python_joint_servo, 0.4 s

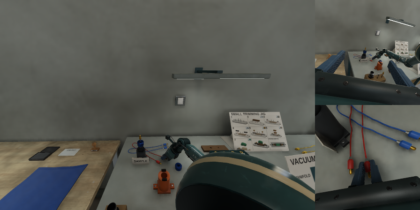R joints -13 43 27 89 -116 62 -33, 420 -546 22, 61 9 -79, 14 -99 -1, 15. L joints 25 25 7 131 -83 76 -21, 383 111 400, 28 -96 -7, -96 -28 -3, 110. Torso joints 470. Base. Head -51 18. Camera 88 -72 592, 60 -74 -32, -78 -63 0
right.servo_j([-0.229, 0.742, 0.478, 1.546, -2.025, 1.081, -0.576])
right.gripper.move(0.015)
left.servo_j([0.445, 0.441, 0.118, 2.295, -1.456, 1.326, -0.372])
left.gripper.move(0.110)
torso.move(0.470)
base.move(0.000, 0.000, 0.000)
head.move(-0.888, 0.321)

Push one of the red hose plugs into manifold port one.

right.servo_j([-0.295, 0.832, 0.601, 1.330, -1.713, 1.228, -1.081])
right.gripper.move(0.000)
